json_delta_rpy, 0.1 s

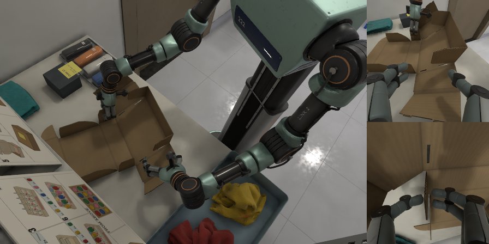R 556 -237 51, 24 10 -97, -2 99 10, 14, tips 0 -16 129, 12 15 130, -12 15 130. L 456 87 160, 6 -80 -59, -99 0 -10, 79, tips 0 49 145, 12 -48 146, -12 -48 146. Base. Camera 651 416 1080, -33 -40 -86, -88 45 12

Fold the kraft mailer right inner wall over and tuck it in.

{"right": {"position": {"x": -0.2, "y": 0.0, "z": 0.3}}}
